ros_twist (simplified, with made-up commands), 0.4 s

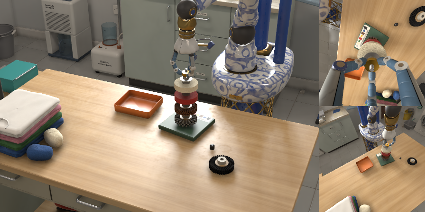R 478 -96 255, -1 0 -100, 98 -19 -1, 28, tips 0 -22 145, 19 11 145, -19 11 145. Base. Camera 2023 522 1105, -77 -37 -52, -42 91 -2

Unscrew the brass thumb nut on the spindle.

twist: {linear: {x: 0.000, y: 0.000, z: 0.000}, angular: {x: 0.01, y: 0.01, z: 2.08}}
gripper: {position: 0.013}
thumb: {thumb_x: 0.000, thumb_y: 0.000, thumb_z: 0.000}
index: {index_x: 0.000, index_y: 0.000, index_z: 0.000}
middle: {middle_x: 0.000, middle_y: 0.000, middle_z: 0.000}
cmd_vel: {linear: {x: 0.000, y: 0.000}, angular: {z: 0.000}}
